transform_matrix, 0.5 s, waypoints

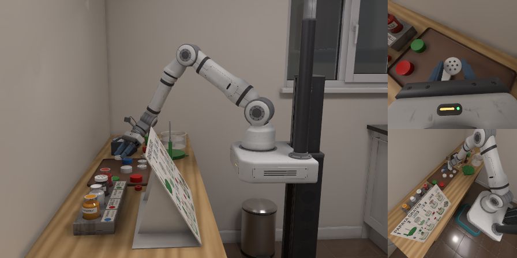R 680 -99 79, 56 49 -67, 65 -76 -1, 44. Base. Camera 389 1484 513, -3 -98 -19, -100 3 1
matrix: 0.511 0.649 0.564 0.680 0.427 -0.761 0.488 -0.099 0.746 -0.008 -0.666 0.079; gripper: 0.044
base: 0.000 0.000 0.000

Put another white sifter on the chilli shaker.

matrix: 0.444 0.752 0.488 0.684 0.493 -0.659 0.567 0.011 0.748 -0.011 -0.663 0.119; gripper: 0.034
base: 0.000 0.000 0.001
